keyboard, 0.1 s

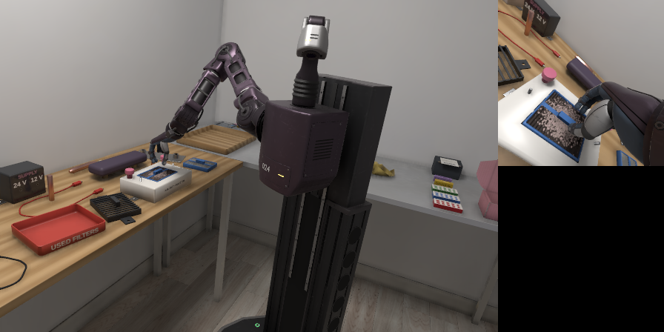R -273 439 1177, 0 100 0, -91 0 42, 26, tips 13 20 105, 20 59 106, 5 59 106, -8 34 56, -18 33 50. Base. Camera 543, 4 34 94, 99 -11 0

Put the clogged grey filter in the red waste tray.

> f9
